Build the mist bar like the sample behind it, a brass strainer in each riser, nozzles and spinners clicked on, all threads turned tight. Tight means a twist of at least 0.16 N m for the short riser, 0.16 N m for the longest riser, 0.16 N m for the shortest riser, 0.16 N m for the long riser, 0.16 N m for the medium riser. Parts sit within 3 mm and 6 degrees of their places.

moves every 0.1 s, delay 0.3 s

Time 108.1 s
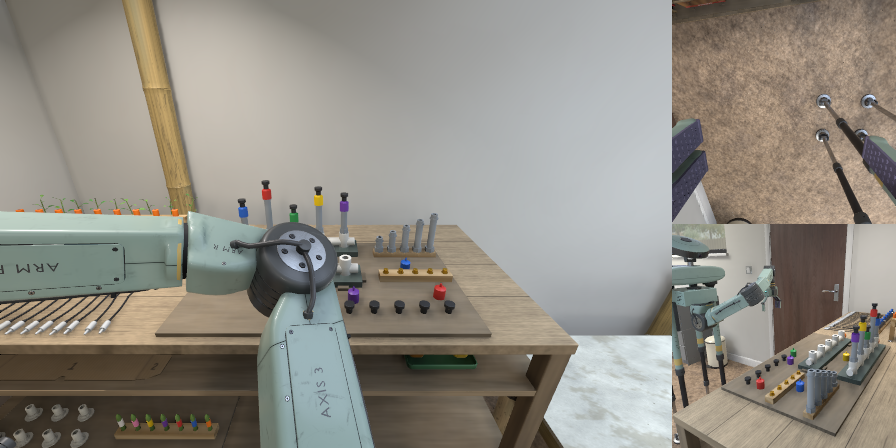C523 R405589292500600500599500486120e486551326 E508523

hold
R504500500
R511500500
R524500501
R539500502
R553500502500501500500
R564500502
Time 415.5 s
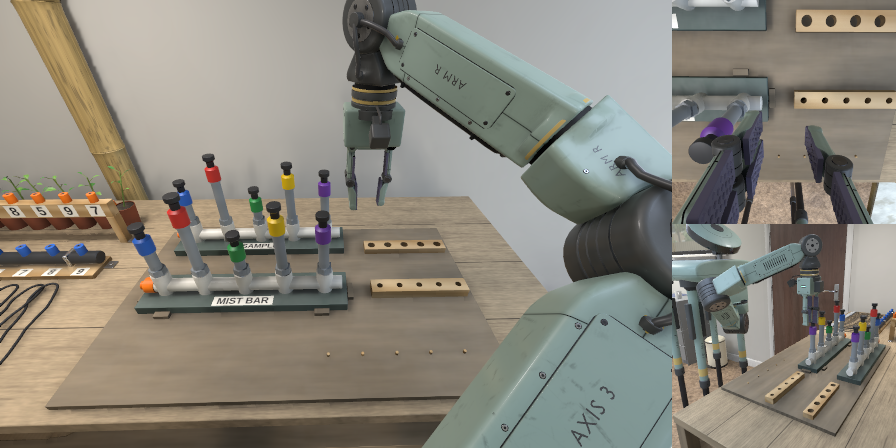C536 R517565353500600501600500503036e569542285 E500535

R528506449e518509446
R524506458e510503449
R518505467e506503460
R512504477e504505475
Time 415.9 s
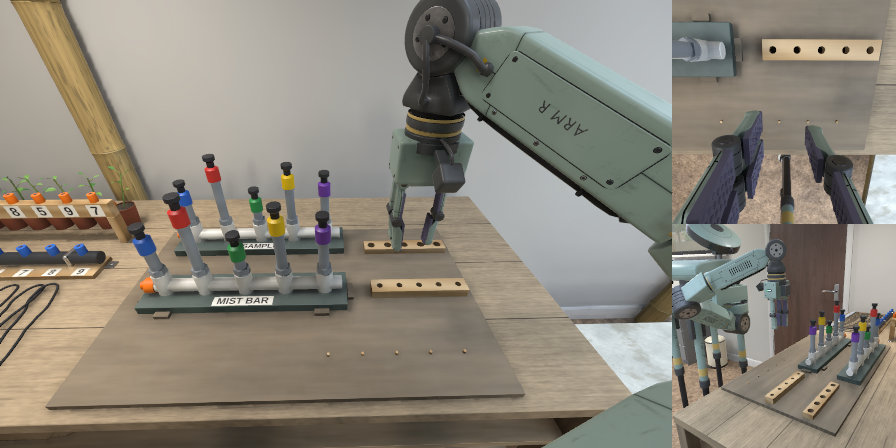C536 R530568332500600501600500503036e579548267 E500535

R507504486
R504503493
hold
hold
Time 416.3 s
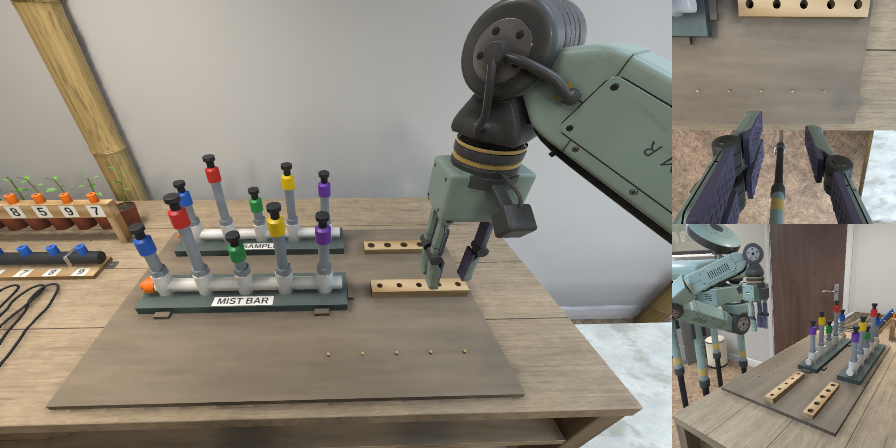C536 R538570318500600501600500503036e583550250 E500535

R500500500
hold
hold
hold
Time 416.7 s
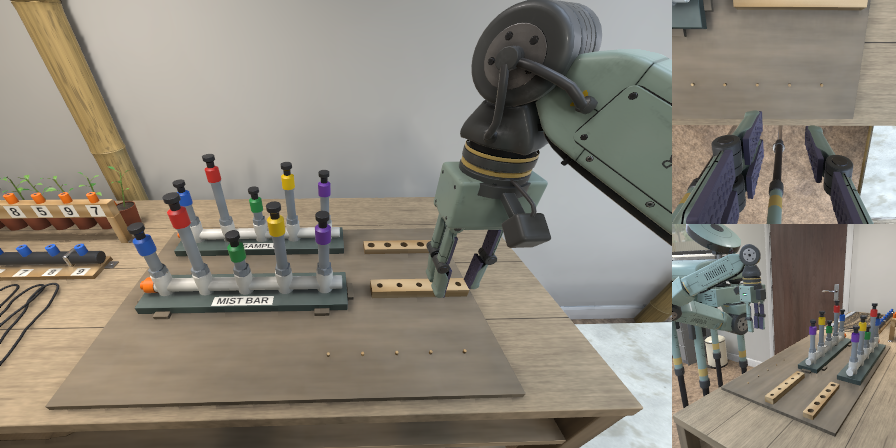C536 R539571316500600500600500503036e583551249 E500535

hold
hold
hold
hold
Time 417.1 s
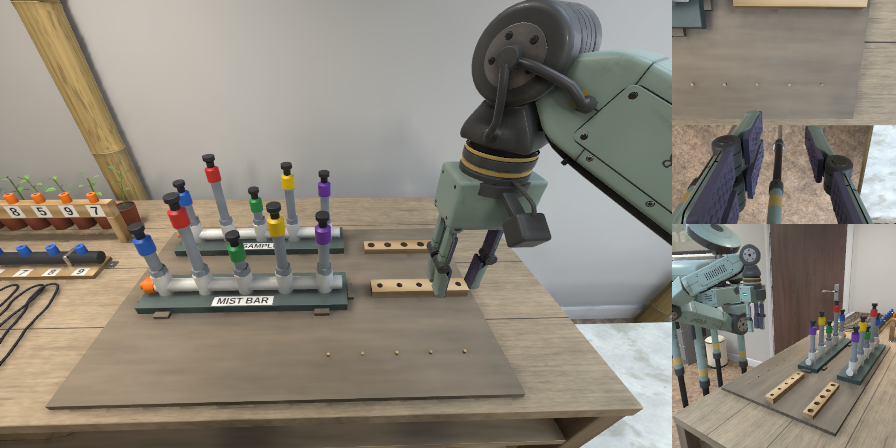C536 R539570316500600500600500503036e583551249 E500535

hold
hold
hold
hold
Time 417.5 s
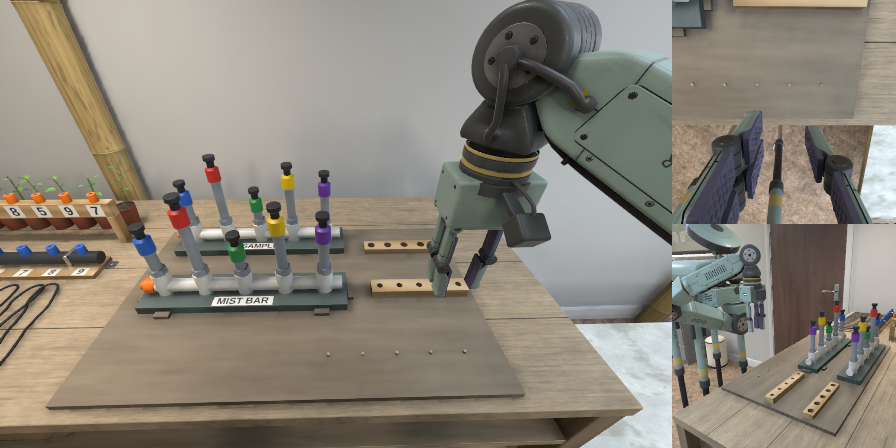C536 R539570316500600500600500503036e583551249 E500535

done
